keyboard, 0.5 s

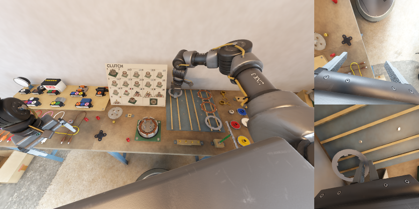R 138 574 546, 0 100 0, -12 0 -99, 14. L -420 447 158, 0 100 -1, -53 0 -85, 110. Base. Head -15 51. Camera 639, 0 78 62, 100 0 0

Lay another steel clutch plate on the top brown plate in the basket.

R> a8 r28 s120 q2 x7
